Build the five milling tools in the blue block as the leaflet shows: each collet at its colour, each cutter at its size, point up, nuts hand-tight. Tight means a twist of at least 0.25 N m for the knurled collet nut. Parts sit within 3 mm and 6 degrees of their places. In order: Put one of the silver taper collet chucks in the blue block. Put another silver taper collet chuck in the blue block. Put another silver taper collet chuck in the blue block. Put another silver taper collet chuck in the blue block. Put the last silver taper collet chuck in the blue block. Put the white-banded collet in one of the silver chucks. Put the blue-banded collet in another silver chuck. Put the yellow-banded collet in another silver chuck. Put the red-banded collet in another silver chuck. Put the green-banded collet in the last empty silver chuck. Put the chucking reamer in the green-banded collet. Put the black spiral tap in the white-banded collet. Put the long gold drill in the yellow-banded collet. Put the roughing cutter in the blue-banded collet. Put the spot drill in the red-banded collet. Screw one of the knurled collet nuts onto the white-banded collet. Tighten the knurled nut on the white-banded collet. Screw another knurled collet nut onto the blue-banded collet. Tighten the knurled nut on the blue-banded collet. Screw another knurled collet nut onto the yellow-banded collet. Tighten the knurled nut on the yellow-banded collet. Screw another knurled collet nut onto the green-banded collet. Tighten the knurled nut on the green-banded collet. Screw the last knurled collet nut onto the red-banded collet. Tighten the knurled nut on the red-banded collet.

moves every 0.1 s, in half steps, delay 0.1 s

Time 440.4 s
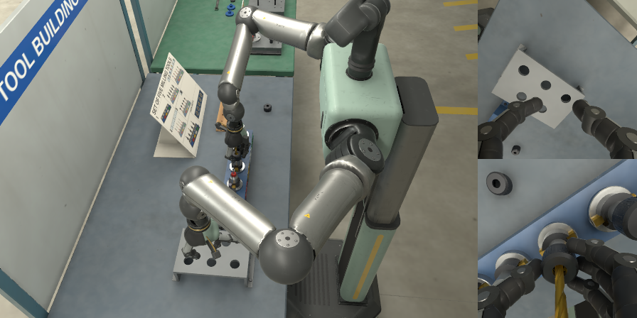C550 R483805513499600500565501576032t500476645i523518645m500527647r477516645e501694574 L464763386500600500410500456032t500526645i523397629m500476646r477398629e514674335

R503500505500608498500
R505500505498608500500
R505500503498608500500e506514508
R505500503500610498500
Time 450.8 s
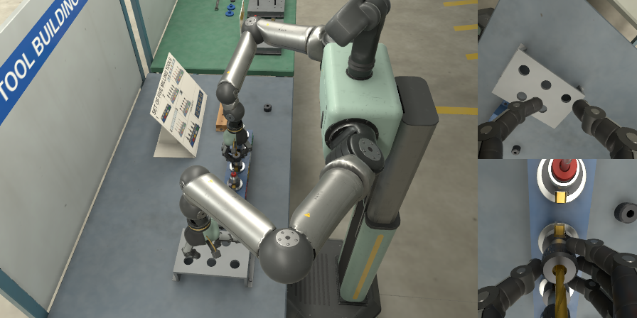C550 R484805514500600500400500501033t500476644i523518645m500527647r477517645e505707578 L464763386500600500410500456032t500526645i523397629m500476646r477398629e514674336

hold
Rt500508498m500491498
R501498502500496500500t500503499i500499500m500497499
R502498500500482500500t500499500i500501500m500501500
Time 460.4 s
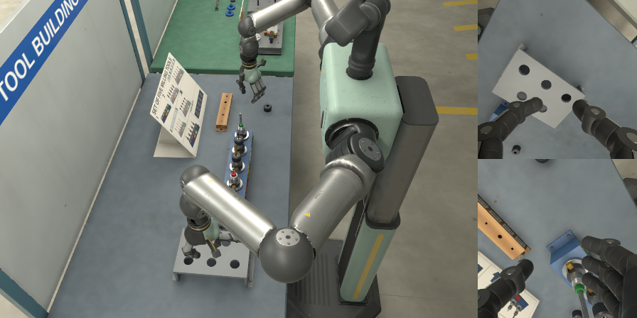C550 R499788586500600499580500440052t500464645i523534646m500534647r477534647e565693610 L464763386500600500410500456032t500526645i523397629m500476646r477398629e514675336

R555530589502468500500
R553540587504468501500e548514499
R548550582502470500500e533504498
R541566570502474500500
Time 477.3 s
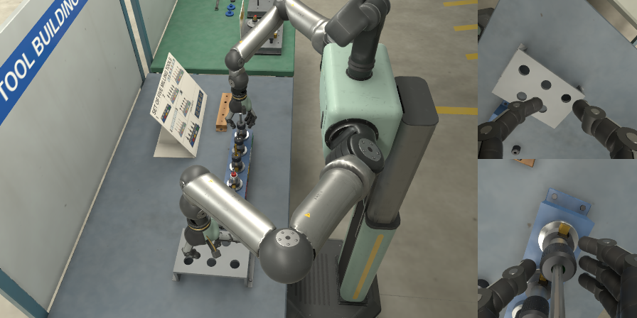C550 R488804557500600500585500552046t500467645i523531647m500531647r477530646e535699602 L464763386500600500410500456032t500526645i523397629m500476646r477398629e514675336

R502498499500396502500
R502500500500396500500
R504500501500398500500
R502498500500398500500
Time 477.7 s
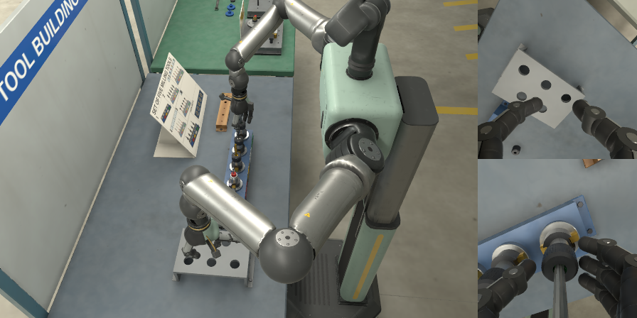C550 R488804556501600500533500594046t500467645i523531647m500531647r477530646e534697602 L464763386500600500410500456032t500526645i523397629m500476646r477398629e513675336

R502498500500400502500e493490496
R502498499500418502500
R502498499500440500500
R502498499500468500500
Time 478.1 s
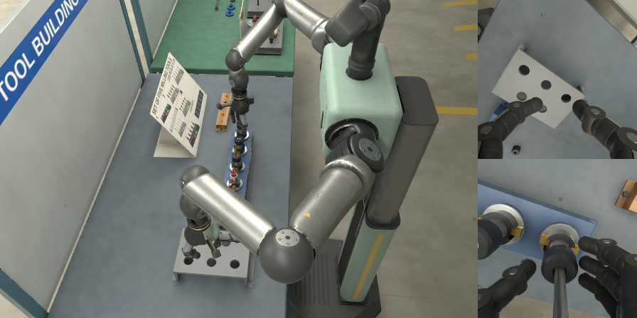C550 R488804556500600500459500591046t500467645i523531647m500531647r477530646e533695602 L464763386500600500410500456032t500526645i523397629m500476646r477398629e514675336

hold
hold
R501500502t500501500i500498500m500498500r500499500
R503500505t500505500i500495500m500495500r500495500
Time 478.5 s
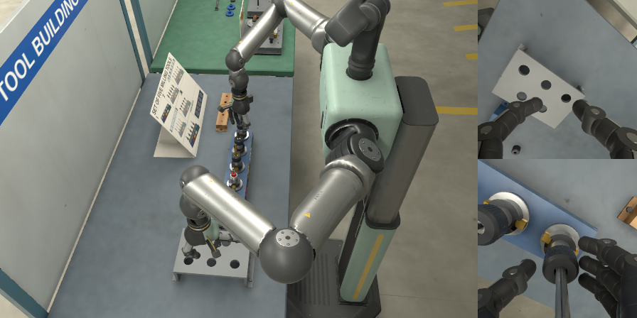C550 R488804556500600500451500587046t500467645i523531647m500531647r477530646e534695602 L464763386500600500410500456032t500526645i523397629m500476646r477398629e514675336

R503498505500504500500t500508500i500492500m500492500r500492500
R502498500500512500500t500507500i500495500m500495500r500496500
R502498500500532500500i500495500m500495500r500496500
R502498500500556500500t500500501i500499500m500499500r500501500
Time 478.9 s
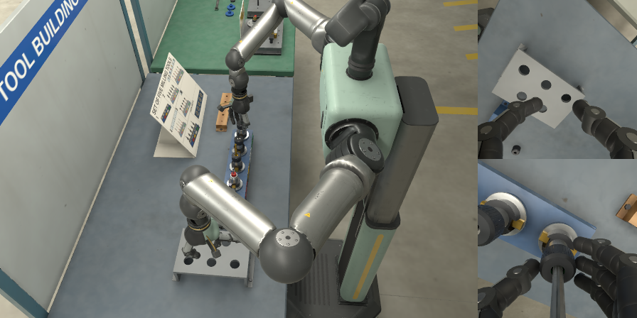C550 R488804557500600500455501589036t500473645i523525647m500526647r477525646e534695602 L464763386500600500410500456032t500526645i523397629m500476646r477398629e514675336

R502500500500582500500t500504499i500498500m500496499r500498500
R502500499500600500500t500510497i500496499m500494498r500496499e495506497
R502498500500608500500t500513496i500495499m500492498r500494499
R502498500500610500500
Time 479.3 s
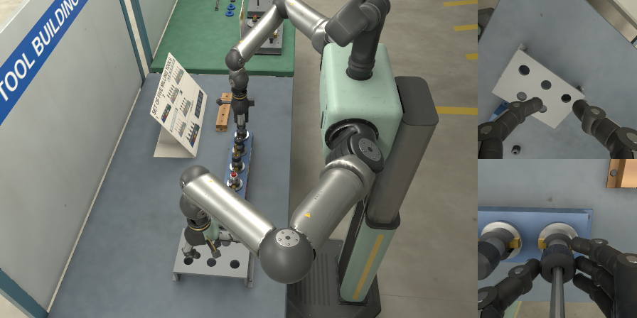C550 R488804557500600500510500600034t500474645i523522646m500526647r477523646e535697602 L464763386500600500410500456032t500526645i523397629m500476646r477398629e514675336

R502498500500610500500t500512496i500496499m500490498r500495499
R502498500500608500500m500488497e495504497
R504498501500610500500i500497499
R504498501500610500500t500511497
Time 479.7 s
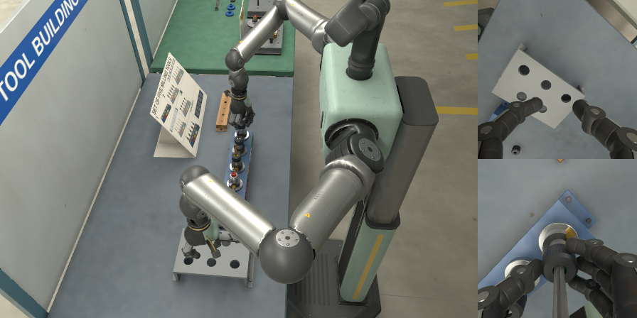C550 R488804557500600500579500562033t500476644i523517645m500527647r477517645e535698602 L464763386500600500410500456032t500526645i523397629m500476646r477398629e514675336

R504498501498610500500r500499500
R504498501498610500500m500487497
R504498499500610500500e498502500
R504498499500610500500
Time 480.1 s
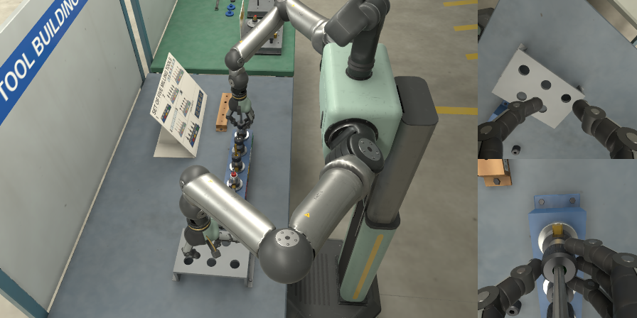C550 R488804557500600500599500484032t500476644i523516645m500526647r477516645e536700603 L464763386500600500410500456032t500526645i523397629m500476646r477398629e514675335

R504498499500610500500
R504498499500608500500
R504498499498610500500e497506497
R504500499498610500500
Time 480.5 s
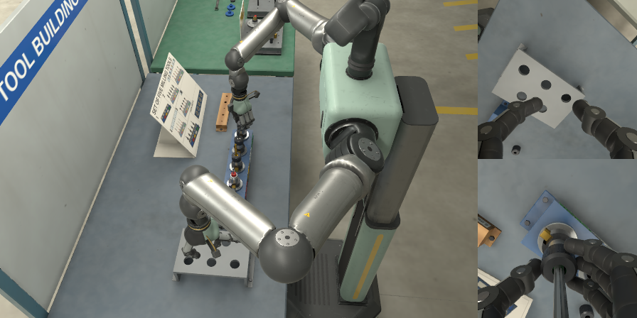C550 R488804557500600500547500412032t500476645i523516645m500526647r477516645e537701603 L464763386500600500410500456032t500526645i523397629m500476646r477398629e514675336

R504498499500608500500
R505498497500608500500
R503498497498610500500e495502497
R502498499498608500500
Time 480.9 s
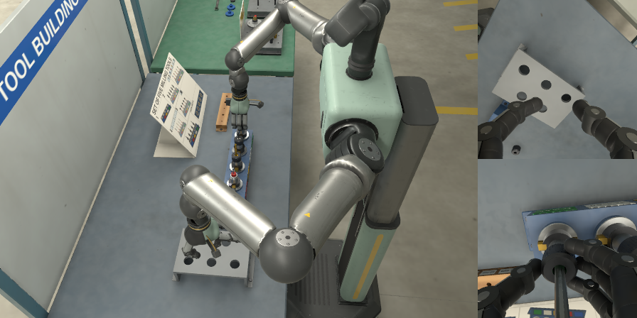C550 R488804557500600500477500403032t500476645i523516645m500526647r477516645e537703603 L464763386500600500410500456032t500526645i523397629m500476646r477398629e514675335

R502498499500610500500
R502498499500608500500
R500498498500608500500
R500498498500610500500e496500499
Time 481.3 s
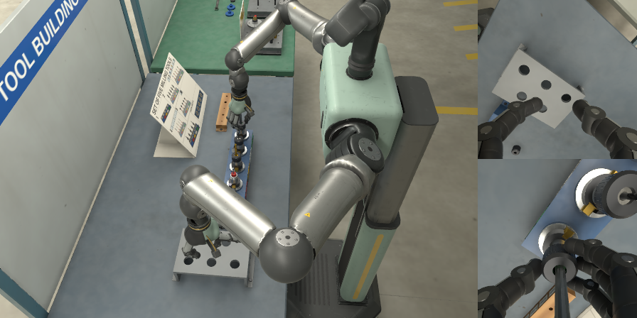C550 R488805557500600500409500458032t500476645i523516645m500526647r477516645e538704603 L464763386500600500410500456032t500526645i523397629m500476646r477398629e514675336

R500498498500610500500
R500498498500606500500
R500498500500586500500
R500498500500562500500
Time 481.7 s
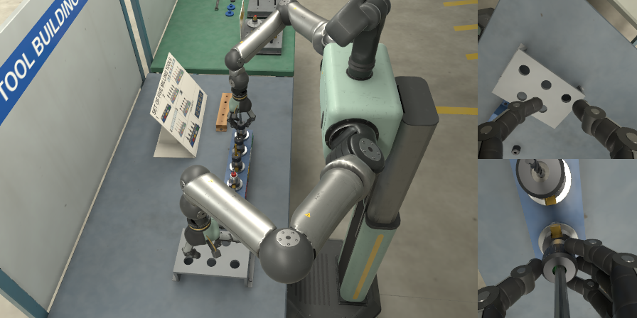C550 R488805557501600500404501528032t500476645i523516645m500526647r477516645e538705603 L464763386500600500410500456032t500526645i523397629m500476646r477398629e514675336

R500498500500534502500
hold
hold
Rt500509498m500490498
